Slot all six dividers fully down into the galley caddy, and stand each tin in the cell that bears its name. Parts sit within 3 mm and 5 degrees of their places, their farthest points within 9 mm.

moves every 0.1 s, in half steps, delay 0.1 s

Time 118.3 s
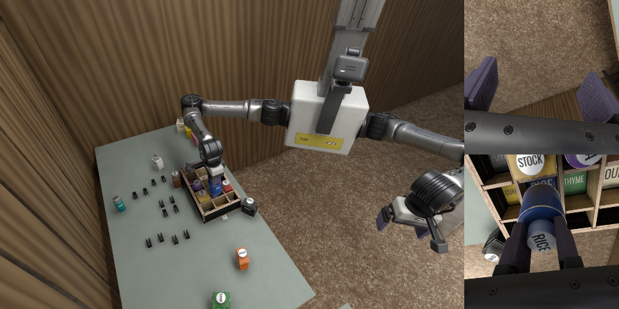C544 R479699421501600500453500589030e450656498 L617655339500600500403500524094e687624378

R500526500
R500530500
R500536500
R500540500
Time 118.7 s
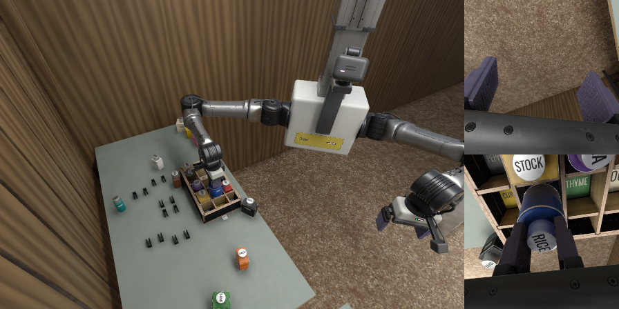C544 R479705421502600500454501589030e450657498 L617655339500600500403500524094e687624378

R500542500
R500540500
R500530500
R500518500500500500510
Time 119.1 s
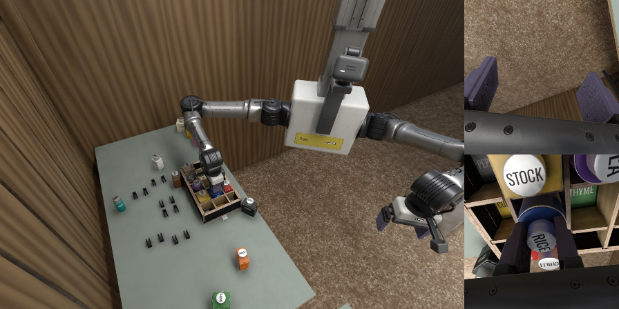C544 R479714421502600500453501589030e450658498 L617655339500600500403500524094e687624378

R500508500500500500508
hold
hold
hold
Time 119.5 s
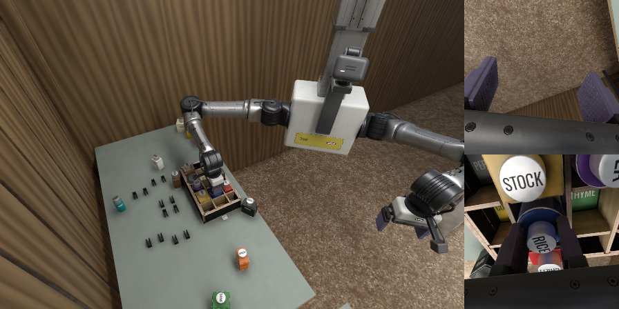C544 R479715421502600500454501589040e450658498 L617655339500600500403500524094e687624378

hold
hold
R500500500
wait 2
R498472499500504500500
R493446504500510500500
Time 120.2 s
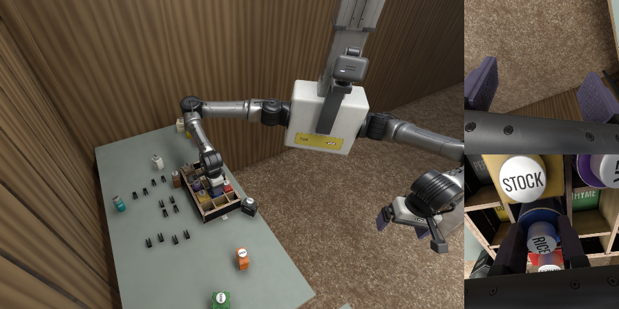C544 R479715421502600500453501589038e450658498 L617655339500600500403500524094e687624378

R462448525500520500500
R430468548502530501500
R411486561502536501500
R407494564500536500510
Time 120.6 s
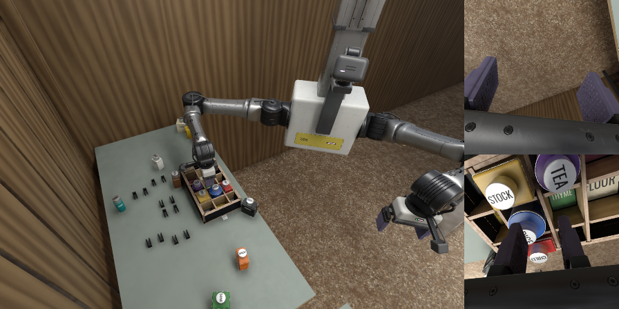C544 R469706428502600500469500595038e451657506 L617655339500600500403500524094e687624378

R407498564500536500500
R405498564499536502500e522500566 Le501500498
R405500564501536502500e521504555
R405500562499536502500e519502546
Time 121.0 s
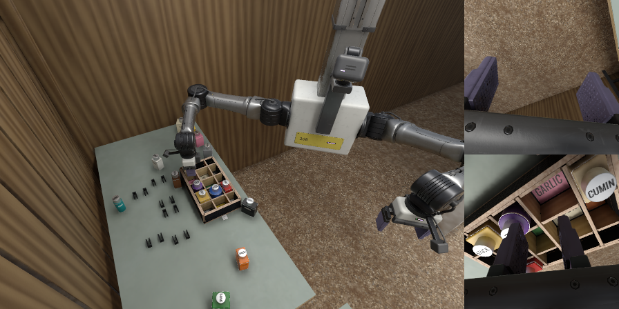C544 R451705440502600500492500600038e456656521 L617655339500600500403500524094e687624378

R407500562500534500500e517500538
R407498562499534502500e515500531
R407498564501536502500e510500523
R405498564501536502500e509500515
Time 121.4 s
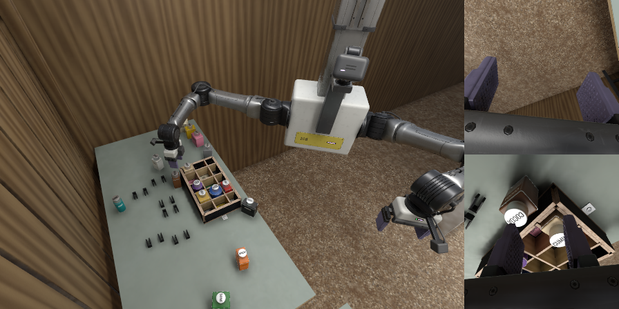C544 R429705455501600499521501598048e460656530 L617655339500600500403500524094e687624377

R405498562502536501500e504500507
R405498562501534502500
R405498562499534502500
R410502559499534502500
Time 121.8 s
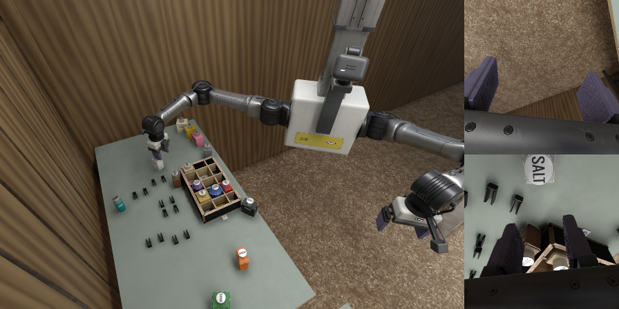C544 R409705468501600500545500589048e460656532 L617655339500600500403500524094e687624377

R432516544501528502500
R460526525501520502500
R483522508502512501500
hold
